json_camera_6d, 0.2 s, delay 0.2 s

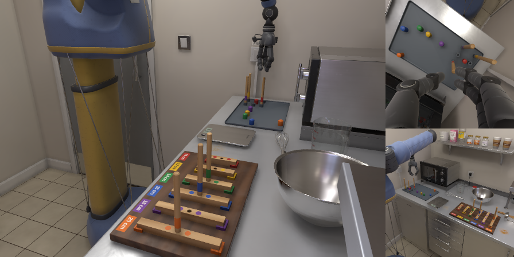R 382 -323 1512, -1 94 35, -16 -35 93, 21, tips 0 -22 176, 15 21 178, -15 21 178. Base. Camera 498, 0 -93 -38
{"arm": {"position": [0.382, -0.323, 1.512], "rotation": [-0.988, 0.049, -0.148, -0.155, -0.346, 0.925], "gripper": 0.021, "thumb": [0.000, -0.022, 0.176], "index": [0.015, 0.021, 0.178], "middle": [-0.015, 0.021, 0.178]}, "base": [0.000, 0.000, 0.000]}

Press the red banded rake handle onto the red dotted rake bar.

{"arm": {"position": [0.386, -0.304, 1.528], "rotation": [-0.988, 0.060, -0.143, -0.155, -0.354, 0.922], "gripper": 0.021, "thumb": [0.000, -0.023, 0.176], "index": [0.015, 0.021, 0.178], "middle": [-0.015, 0.021, 0.178]}, "base": [0.000, 0.000, 0.000]}
